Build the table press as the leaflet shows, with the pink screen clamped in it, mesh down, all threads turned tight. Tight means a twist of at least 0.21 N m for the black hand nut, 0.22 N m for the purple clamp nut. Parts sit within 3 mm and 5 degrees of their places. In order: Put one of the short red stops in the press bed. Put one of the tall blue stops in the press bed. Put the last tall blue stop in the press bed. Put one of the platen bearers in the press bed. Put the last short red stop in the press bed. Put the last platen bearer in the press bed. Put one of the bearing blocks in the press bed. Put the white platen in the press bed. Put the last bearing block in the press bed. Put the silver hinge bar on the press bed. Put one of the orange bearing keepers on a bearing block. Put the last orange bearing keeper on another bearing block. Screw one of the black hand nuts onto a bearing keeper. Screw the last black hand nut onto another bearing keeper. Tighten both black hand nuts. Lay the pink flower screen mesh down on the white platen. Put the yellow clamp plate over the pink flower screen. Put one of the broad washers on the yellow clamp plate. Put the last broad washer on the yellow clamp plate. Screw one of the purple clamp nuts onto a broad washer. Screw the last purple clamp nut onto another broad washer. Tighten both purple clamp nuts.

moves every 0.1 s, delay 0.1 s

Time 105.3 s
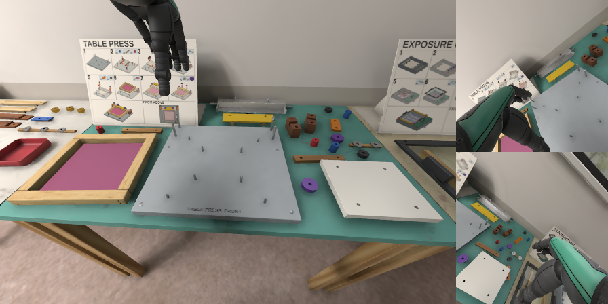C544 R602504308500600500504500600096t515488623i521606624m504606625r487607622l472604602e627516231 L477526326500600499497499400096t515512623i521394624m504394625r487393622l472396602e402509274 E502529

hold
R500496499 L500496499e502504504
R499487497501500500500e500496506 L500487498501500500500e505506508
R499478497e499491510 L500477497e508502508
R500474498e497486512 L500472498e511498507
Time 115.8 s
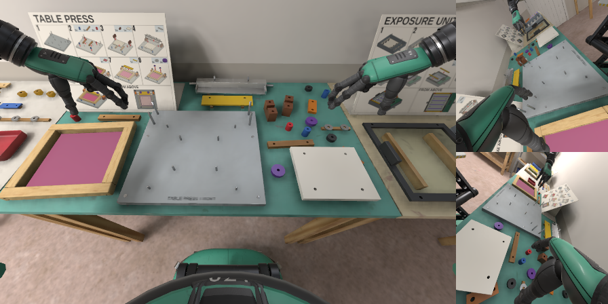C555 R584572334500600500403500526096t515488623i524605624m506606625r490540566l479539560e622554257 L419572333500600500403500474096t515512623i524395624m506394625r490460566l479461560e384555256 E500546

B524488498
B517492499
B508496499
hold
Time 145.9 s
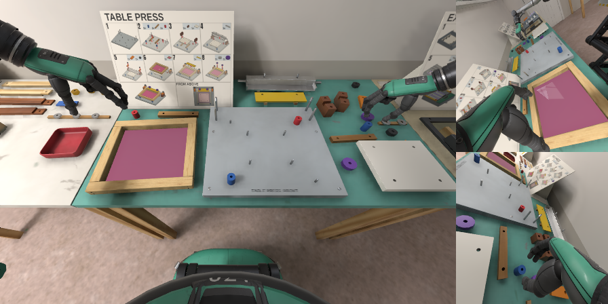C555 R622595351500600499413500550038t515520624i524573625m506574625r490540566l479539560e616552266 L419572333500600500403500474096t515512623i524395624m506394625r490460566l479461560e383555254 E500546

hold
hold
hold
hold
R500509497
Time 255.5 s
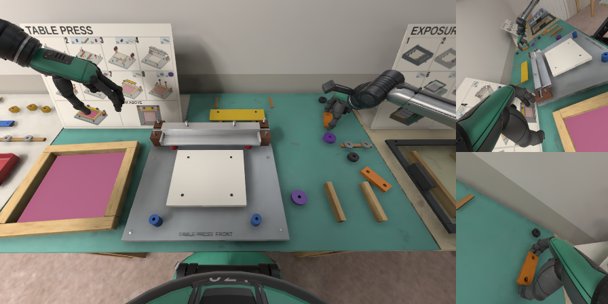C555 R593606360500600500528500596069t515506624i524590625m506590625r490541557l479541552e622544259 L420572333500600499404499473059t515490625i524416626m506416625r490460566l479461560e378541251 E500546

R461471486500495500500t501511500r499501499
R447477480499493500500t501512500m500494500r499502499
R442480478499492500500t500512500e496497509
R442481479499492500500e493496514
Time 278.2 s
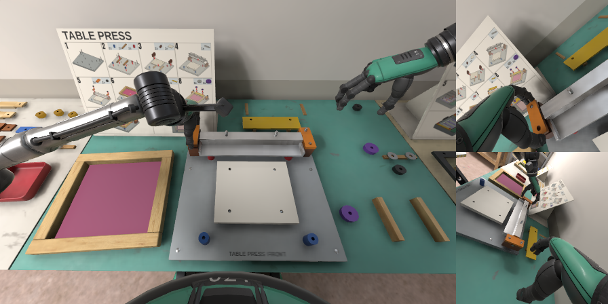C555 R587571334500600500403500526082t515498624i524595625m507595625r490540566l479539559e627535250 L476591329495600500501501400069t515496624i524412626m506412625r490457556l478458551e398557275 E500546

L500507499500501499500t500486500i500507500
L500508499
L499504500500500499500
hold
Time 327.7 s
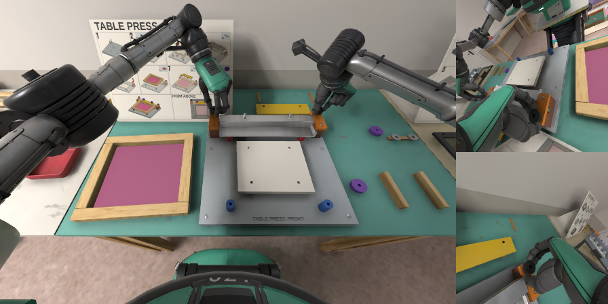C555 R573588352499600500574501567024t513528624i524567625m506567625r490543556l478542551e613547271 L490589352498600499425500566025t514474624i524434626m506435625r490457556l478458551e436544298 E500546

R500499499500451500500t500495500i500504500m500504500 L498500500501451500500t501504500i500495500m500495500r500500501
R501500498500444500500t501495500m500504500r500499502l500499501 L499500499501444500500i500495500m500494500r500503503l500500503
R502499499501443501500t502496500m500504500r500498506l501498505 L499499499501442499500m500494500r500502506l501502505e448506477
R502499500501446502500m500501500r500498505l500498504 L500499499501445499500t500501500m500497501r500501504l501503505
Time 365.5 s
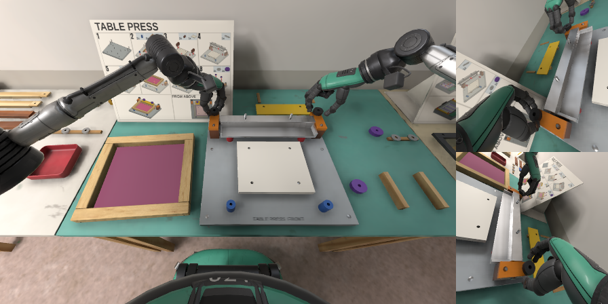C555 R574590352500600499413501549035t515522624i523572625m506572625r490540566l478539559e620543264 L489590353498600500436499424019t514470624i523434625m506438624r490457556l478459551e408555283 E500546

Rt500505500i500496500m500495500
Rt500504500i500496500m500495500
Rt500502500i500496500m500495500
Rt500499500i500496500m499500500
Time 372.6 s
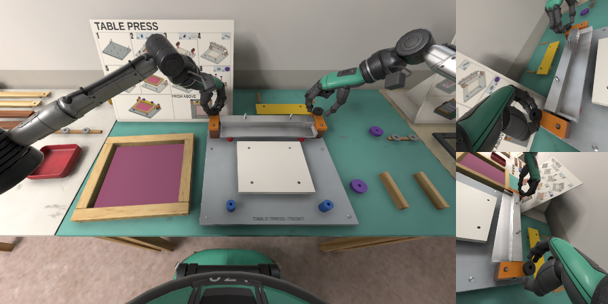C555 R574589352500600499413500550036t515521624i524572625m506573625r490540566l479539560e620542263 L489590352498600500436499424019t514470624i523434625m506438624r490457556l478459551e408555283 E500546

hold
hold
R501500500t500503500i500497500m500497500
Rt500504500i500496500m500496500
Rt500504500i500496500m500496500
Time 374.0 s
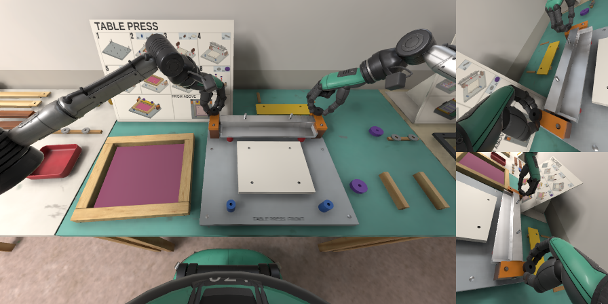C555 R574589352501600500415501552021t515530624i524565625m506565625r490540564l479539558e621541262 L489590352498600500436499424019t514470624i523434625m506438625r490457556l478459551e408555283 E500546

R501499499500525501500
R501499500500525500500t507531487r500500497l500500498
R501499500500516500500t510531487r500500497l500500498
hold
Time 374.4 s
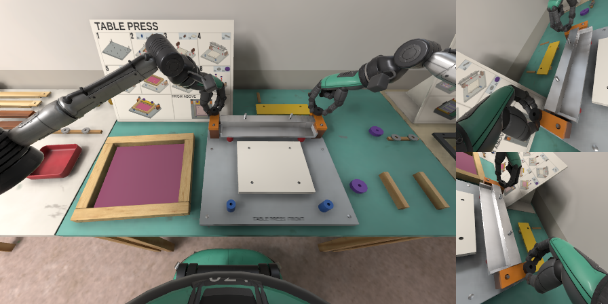C555 R574589352500600499436501577019t508530623i525563625m505566625r491540561l479540555e623540258 L489590353498600500436499424019t514470624i523434625m506438625r490457556l478459551e408555284 E500546

Rt514531487i496486495m500483493r500501497l500501498
R501499500501501500500
hold
Rt515532486i496485495r499501498l500501498
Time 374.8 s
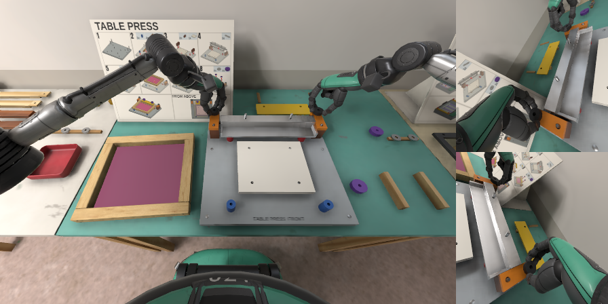C555 R574589352500600500438500578019t508530623i525563625m506566625r491541558l479541553e624540257 L489590353498600500436499424019t514470624i523434625m506438625r490457556l478459551e408555283 E500546

R502499500500503500500
R501499500500512500500t517532486r499501499
R501499500500521500500
R502499500500517500500
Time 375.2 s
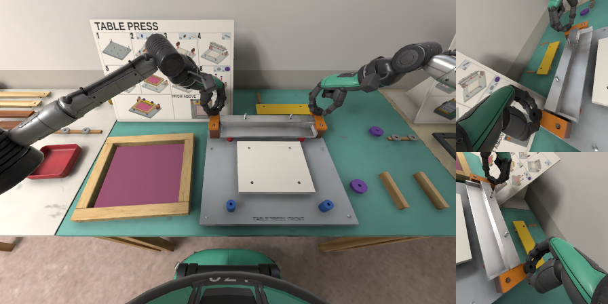C555 R573589352500600500446500584019t513530624i524562625m506566625r490542556l478542551e624540256 L489590353498600500436499424019t514470624i523434625m506438625r490457556l478459551e408555283 E500546

R504499501500508500500
Rt507531486i498487495m499481492r500501499
hold
R504499501500504499500
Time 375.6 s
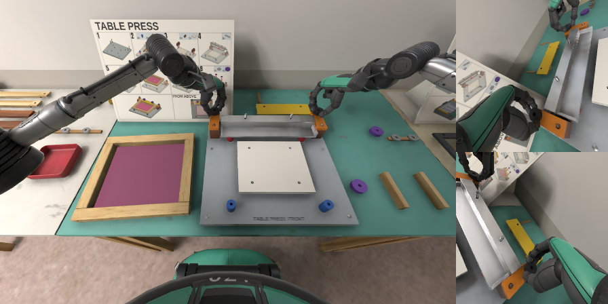C555 R573589352500600500454500589018t517530624i524561625m506567625r490542556l478542551e624540256 L489590353498600500435499424019t514470624i523434625m506438625r490457556l478459551e408555284 E500546

R504500501500513499500e501496499
R504500501500522500500e501496499
R504499501500518500500e500496501
Rt509532486i497490496m500480491e500499500
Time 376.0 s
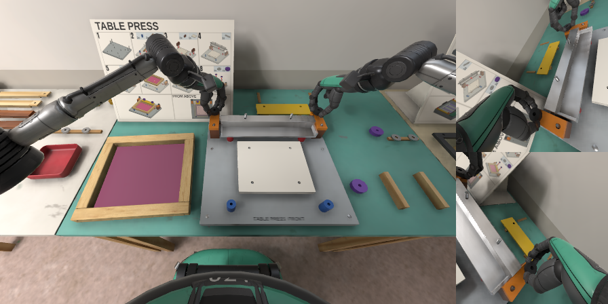C555 R573589352499600500472500596017t517531624i525559624m505567626r490543556l478542551e625538256 L489590353498600500435499424019t514469624i523434625m506438625r490457556l478459551e408555284 E500546

Rt500525489i497491496m500479490
Rt497524490
Rt497518493i498494497m499484493
R507499500t500506498i500498499m500494498
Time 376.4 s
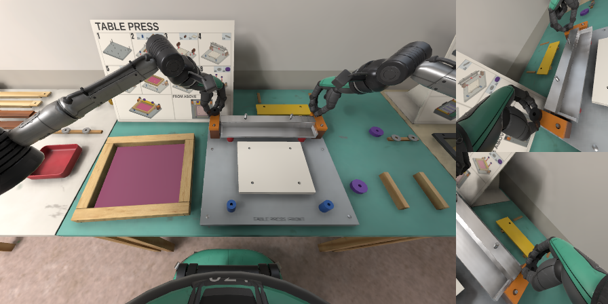C555 R573589352500600500474500597012t523535623i523558624m506567625r490543556l478542551e625539256 L489590353498600500435499424019t514469624i523434625m506438625r490457556l478459551e408555283 E500546

R508499500500501499500t501500500i501501500m501500500
R508499500500499499500t501499500i501501500m500501500
R507500500500498500500t500499500i500501500m500501500
R506500500500496500500t499498500i499501500m500502500
R505500500500493500500t497493500i500505500m500505500r500499501l500499501 L503500498
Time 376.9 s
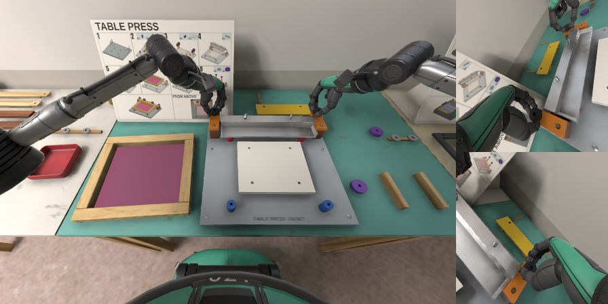C555 R573589352500600500472500596018t525533623i525562624m506569626r490543556l478542551e625538256 L489590353498600500435499424019t514470624i523434625m506438625r490457556l478459551e408555283 E500546

R505500501500486500500t493489501i500509501m500506500r500497503l501497503
R504500501500477500500t490488501i499510500m500503499r500498506l500498505
R502500500500470500500t492492501i498508500m500499499
R501500500500466500500t496498501i499503500m500498500r500500503l500500502
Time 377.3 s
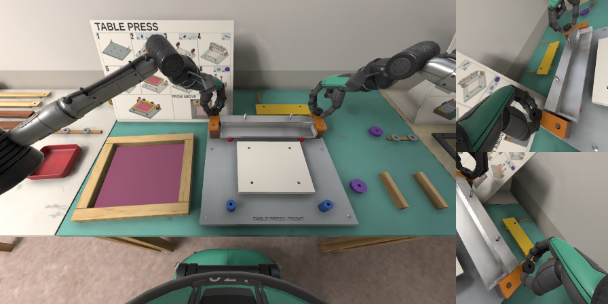C555 R574589352500600500449500586037t517522624i525572625m506574625r490540560l478539555e624539257 L489590353498600500436499424019t514470624i523434625m506438625r490457556l478459551e408555283 E500546

R501500500500464500500i500499500r500501504l501500502
R500500500500466500500
R500500500500478500500r500501503
Rr500500502l500500502
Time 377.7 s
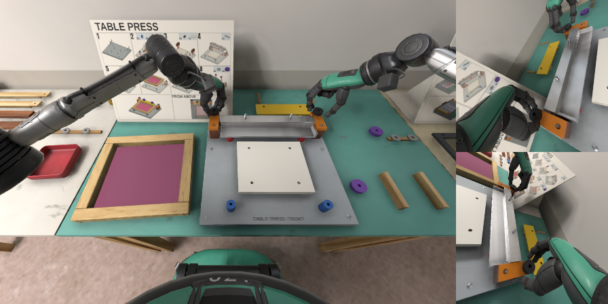C555 R574589352500600500415500552037t515521625i524573625m506573625r490541564l479539557e620542263 L489590353498600500436499424019t514470624i523434625m506438625r490457556l478459551e408555283 E500546

hold
R501499499500500500500r500499501l500500502
hold
Rt500504500i500499501m500497500
Rt500506500i500496501m500495500
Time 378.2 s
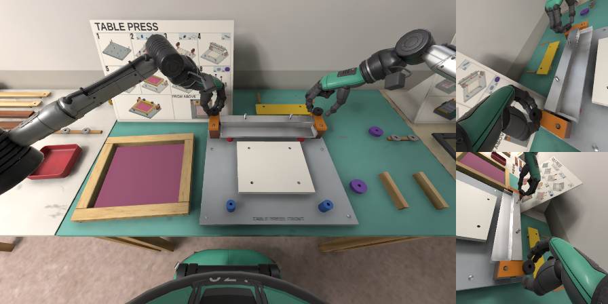C555 R574589352500600500413500549036t515522625i524573625m506572626r490540566l479539559e620542263 L489590353498600500436499424019t514470624i523434625m506438625r490457556l478459551e408555283 E500546

R500500499t500506500m500495500
Rt500505500i500493500m500494500 Lt503471488i498521492
Rt500505500i500493500m500494500
Rt500505500i500493500m500494500
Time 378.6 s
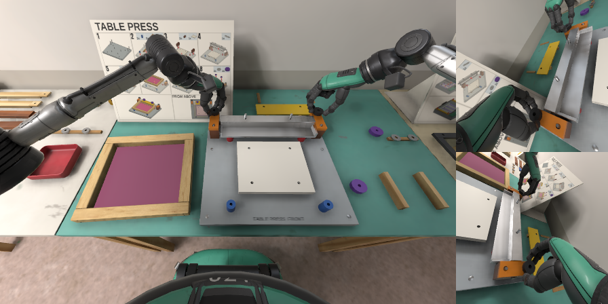C555 R574589352500600500413500550024t515528625i524567626m506566626r490540566l479539559e620542263 L489590353498600500436499424019t515470624i525434625m506438625r490457556l478459551e408555283 E500546

Rt500507498i499495498m500497498
Rt502520493i498490496m500492495r500500498l500500498
Rt504531487i497485494m499486493r500500497l501500497
Rt504533486i497483494m499485493
R501499499500502500500i497482494m499484494r500500497l501501497
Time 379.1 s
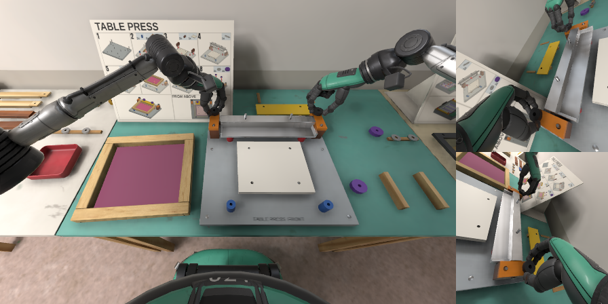C555 R574590352500600500413501550020t515530624i524566625m506565625r490540564l479539557e620542263 L489590353498600500436499424018t515470624i525435625m506438625r490457556l478459551e408555283 E500546

R501499499500511500500r500500497
R501499500500520500500l500500498
R501499499500525500500t506532486r500500497l500500498
R501499500501525500500
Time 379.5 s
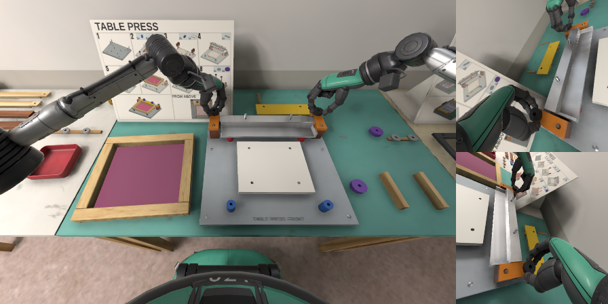C555 R574590352500600499424501565019t511531624i524565625m506565625r490540561l479540555e622541260 L489590353498600500436499424018t515470624i525434625m506438625r490457556l478459551e408555284 E500546

R502499500501517500500t511532486m499483492r500501497l500501498e505493492
hold
hold
Rt515532486r500501498l500501498
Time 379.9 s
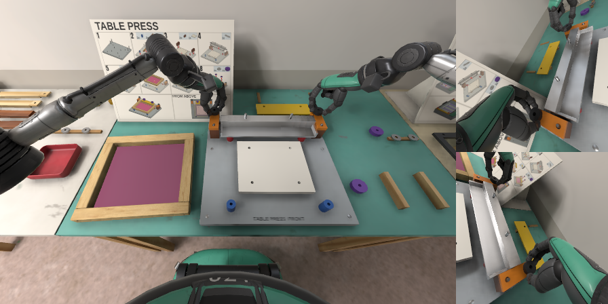C555 R574589352500600500437500578018t508531623i524563625m506565625r490541558l479541552e624539257 L489590353498600500436499424018t515470624i525434625m506438625r490457556l478459551e408555283 E500546

R502498501500503500500
R502499500500512500500t516532486
R502498500500521500500t517532486r499502499
R502498500500517500500
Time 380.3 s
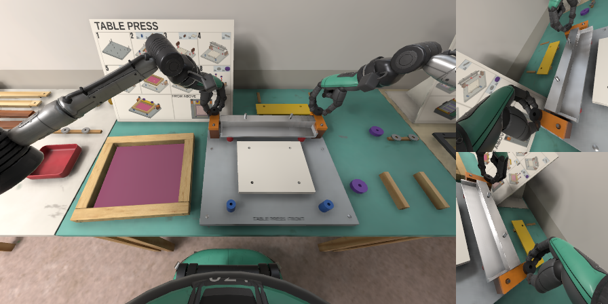C555 R574589352500600500450500586017t508532623i525565625m505564625r490542556l478541551e624538256 L489590353498600500436499424018t515470624i525435625m506438625r490457556l478459551e408555283 E500546

R500498499500508500500t518531486i496482493
hold
R500498499
R500498499500503500500t520532486i495481493m500486494
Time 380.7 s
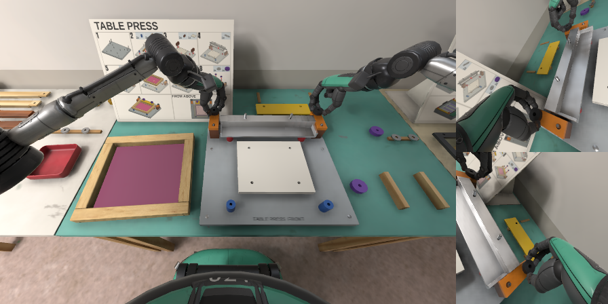C555 R574589352500600500455500589017t508532623i526565625m505563624r490543556l478542551e624538256 L489590352498600500436499424018t515470624i525435625m506438625r490457556l478459551e407555283 E500546

R500498499500512500500
R500499498500521499500
R500499498500518499500t522532485i495480492m501487494
Ri496478492m501491496
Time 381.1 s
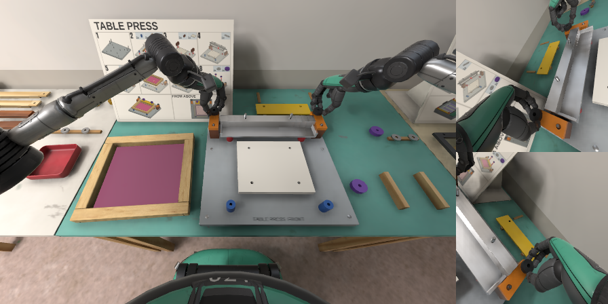C555 R575589352501600500474500597012t510534623i524567626m505556622r490543556l478542551e624538255 L489590352498600500436498423019t515471624i525435625m506439624r490457556l478459551e407555283 E500546

Ri496476491m501497499 Lt503469487i496520492m500507497
hold
Rt512522491i497481494m500499500 Lt502476492i497515495m500505498
Rt505508498i500493499 Lt501492498i499505499m500502500
Rt500499500i501500500m500500499 Lt500501500i501500500m500499500
Rt501499500i501501500m500501500 Lt500501500i501499500m500499500
Rt501498500i500502500m500502500 Lt500501500i501498500m500498500
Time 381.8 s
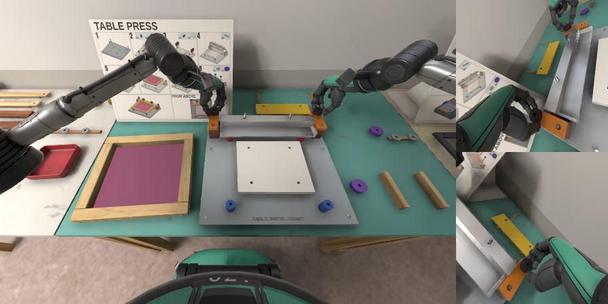C555 R575589352501600500476500597014t510533623i524569626m505555622r490543556l478542551e624538255 L489590352498600500435499424022t514473624i525434625m506437625r490457556l478459551e407555283 E500546

Rt501498500i500502500m500503500 Lt501501500i500497500m500498500
Rt502493500i499505499m500508500r500499501l500499501 Lt501505500i500494500m500494500r500501501l500501501
Rt504487501i499508499m501516502r500499502 Lt501508500i499493500m500490500r500501504l500501504
Rt504490501i500506499m502519503r500498506l500499504 Lt501506500i499496500m501490500l500501503
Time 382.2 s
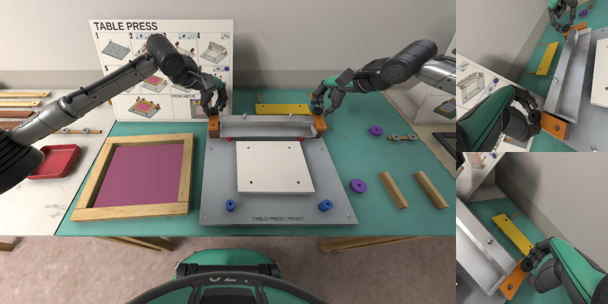C555 R575589352501600500476501597022t511529623i524573626m505560621r490542556l478541551e624538256 L489590352498600500435499424030t515476624i525430625m506432625r490458557l478459552e407555284 E500546

Ri500501500m502518503r500499504l501499504 Lt500502500m501495500r500501507l501501506
Ri500497500m501505502r501497505l501499506 Lm501500500
Ri500496500m500498501r500498503 Lm500502500r500501505l501501504
Rr500499503l501499504 Lr500500502
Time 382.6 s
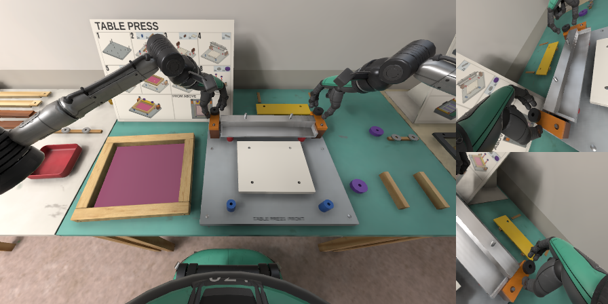C555 R574589352501600500475501597041t514520624i524575625m507578625r490540562l478539556e624538256 L490590352498600500435499424039t515480624i524427625m507426625r490459564l479461558e408555284 E500546

Rl500500502
Rr500500502 Lr500500501l500500501
Rr500501501
Rr500501501
Rt501495500i500505500m500505500r500501501 Lt500504500i499495500m500495500
hold
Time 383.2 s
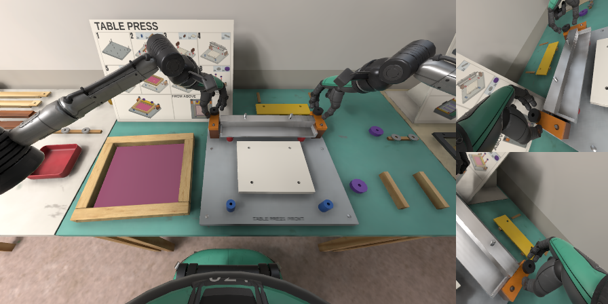C555 R574589352501600499475501597038t514520624i524574625m507574625r490540565l478539559e624538256 L489590352498600500435498424038t515480624i524427625m507427625r490460566l479461560e408555284 E500546

Lt500504500i500496500
Rt500498500
hold
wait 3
R497491499500499500500 L498492498500501500500
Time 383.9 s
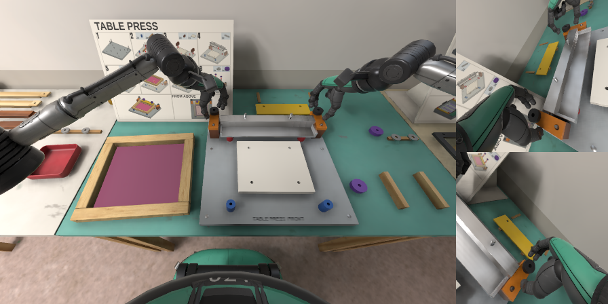C555 R574589352501600499475501597048t515515624i524578625m507579625r490540566l478539559e624538256 L489590352498600500435498424047t515484624i524422625m507422625r490460566l479461560e408555284 E500546

R492476497500497500500 L494478496500502500500
R478472490500491500500 L481474489500505500500e483487492
R457483481500483500500 L463485479500510500500e467489477
R441494475500477500500 L449498471499513500500e457493464
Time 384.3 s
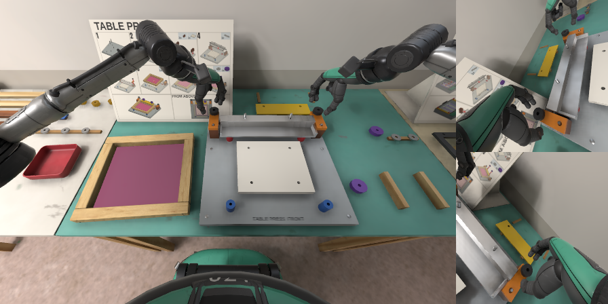C555 R568581349500600500467500594048t515515624i524578625m507579625r490540566l478539559e623537257 L484583349498600500431499428047t515484624i524422625m507422625r490460566l479461560e400552279 E500546

R436499473500476500500 L444505468499515500500e457494457
R437501473500475500500 L443507468499516500500e461491454
R438501473499475501500 L444506469499516500500e465486452
R438501473499475501500 L445506468499516500500
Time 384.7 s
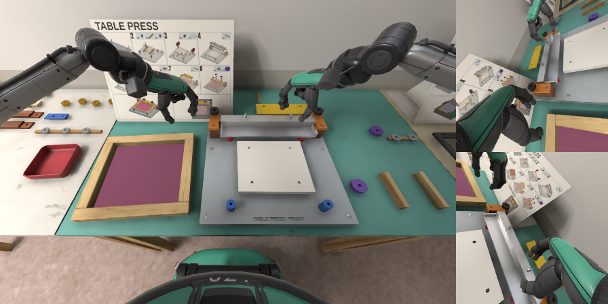C555 R542581338501600500436500577048t515515624i524578625m507579625r490540566l478539559e619539265 L461584336498600500417499444047t515484624i524422625m507422625r490460566l479461560e384548260 E500546

R437500473500475500500e480503529 L444506468499516500500
R437500473500475500500 L444507468499516500500
R437500473500476501500 L444507468498516500500
R438501473500476501500 L444506468498515501500
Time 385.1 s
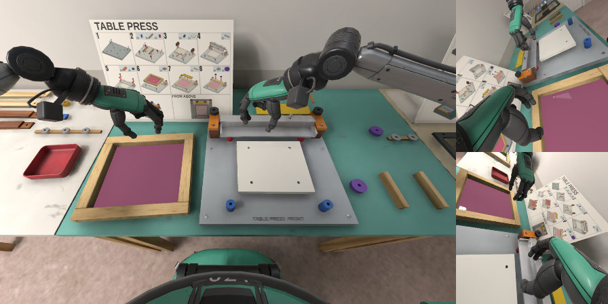C555 R515581327501600500413501549048t515515624i524578625m507579625r490540566l478539559e608541279 L439587323499600501407499464047t515484624i524422625m507422625r490460566l479461560e375538241 E500546

R438501474500475501500 L444506468499515501500
R438501473500475500500e455504532 L445508469499515500500
R438502473500476500500e451502529 L449510472499514500500
R445509477500479501500e454506522 L461515479499511500500
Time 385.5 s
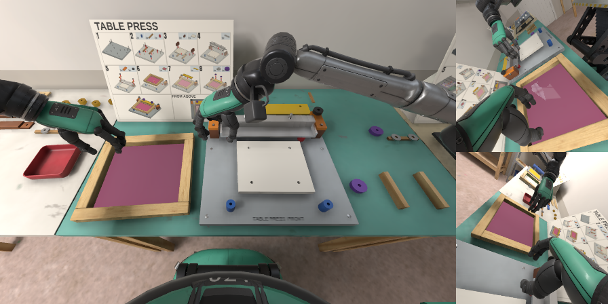C555 R489582315501600500401501515048t515515624i524578625m507579625r490540566l478539559e589543292 L416589310498600501401499485047t515484624i524422625m507422625r490460566l479461560e373527228 E500546

R457522482500483501500 L478521488499506500500
R474532489500489501500 L492520495
R489533495 L499510498499501501500
R498524499
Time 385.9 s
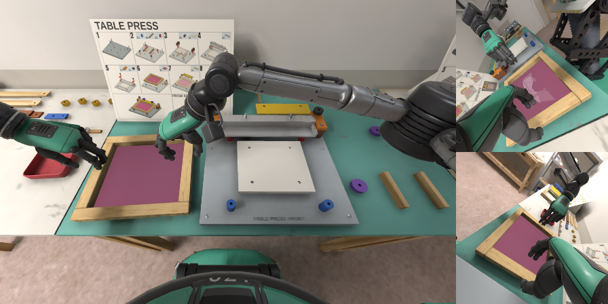C555 R473591309501600500400501493048t515515624i524578625m507579625r490540566l478539559e578549295 L408596305499600500400499492047t515484624i524422625m507422625r490460566l479461560e374527227 E500546

R501511500
hold
hold
R500500500500500500500
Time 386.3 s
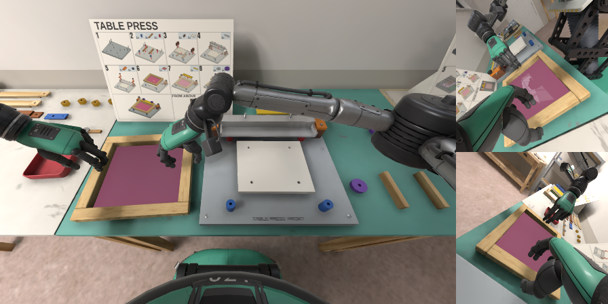C555 R473596309500600500400500493048t515515624i524578625m507579625r490540566l478539559e578550295 L408596305498600500400498493047t515484624i524422625m507422625r490460566l479461560e373527227 E500546

hold
R501500500
hold
hold
hold
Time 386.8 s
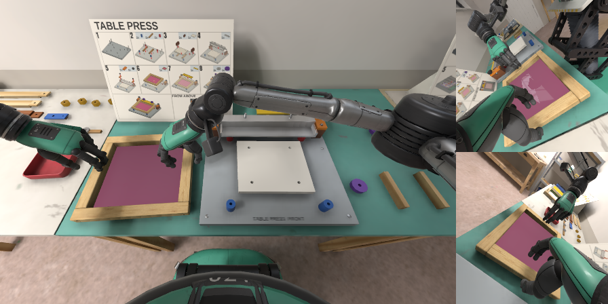C555 R473596309500600500400500493048t515515624i524578625m507579625r490540566l478539559e578550295 L408596305498600500400498493047t515484624i524422625m507422625r490460566l479461560e373527227 E500546

hold
hold
R500499501
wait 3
R499510501t500502500i500499500m500499500 L500509501500500499500t500497500i500501500m500501500
R498519503t500508499i500496499m500496499r500500499 L501519501500500498500t501491499i499503500m500503500r500500499l500500499
